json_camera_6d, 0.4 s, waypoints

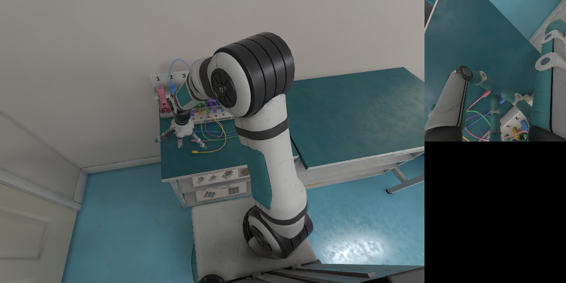R -143 -11 848, -12 51 85, 10 -85 52, 21, tips 0 -19 132, 112 -36 130, 11 15 133, -11 15 133, -113 -37 129. Base. Head -10 56. Camera 756, 0 -56 -83
{"arm": {"position": [-0.143, -0.011, 0.848], "rotation": [-0.987, -0.151, -0.052, 0.102, -0.846, 0.524], "gripper": 0.021, "thumb": [0.000, -0.019, 0.132], "index": [0.112, -0.036, 0.130], "middle": [0.011, 0.015, 0.133], "ring": [-0.011, 0.015, 0.133], "little": [-0.113, -0.037, 0.129]}, "base": [0.000, 0.000, 0.000], "head": [-0.172, 0.973]}

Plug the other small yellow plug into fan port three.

{"arm": {"position": [-0.077, 0.023, 0.820], "rotation": [-1.000, -0.020, 0.014, 0.025, -0.827, 0.562], "gripper": 0.021, "thumb": [0.000, -0.018, 0.133], "index": [0.114, -0.037, 0.129], "middle": [0.011, 0.015, 0.133], "ring": [-0.011, 0.015, 0.133], "little": [-0.113, -0.036, 0.129]}, "base": [0.000, 0.000, 0.000], "head": [-0.172, 0.973]}
